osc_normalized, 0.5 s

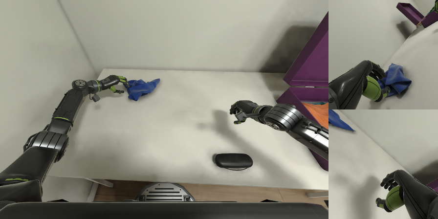R 430 -334 102, 11 -1 -99, 99 0 11, 35, tips 15 22 124, 21 72 125, 4 72 125, -13 72 122, -27 74 109. L 652 240 77, 34 -43 -84, -55 63 -55, 30, tips 16 -26 123, 21 -71 126, 4 -72 125, -12 -73 122, -28 -75 109. Base. Head 0 52. Camera 97 0 585, 62 0 -79, 0 -100 0

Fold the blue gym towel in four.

[0.000, 0.000, 0.000, 0.000, 0.000, 0.000, 0.28, 0.000, 0.000, 0.000, 0.000, 0.000, 0.000, 0.000, 0.000, 0.000, 0.000, 0.000, 0.000, 0.000, 0.000, 0.000, 0.088, -0.093, -0.149, -0.151, -0.134, 0.026, 0.26, 0.000, 0.000, 0.000, 0.000, 0.000, 0.000, 0.000, 0.000, 0.000, 0.000, 0.000, 0.000, 0.000, 0.000, 0.000, 0.000, 0.000, 0.000, 0.000, 0.000]
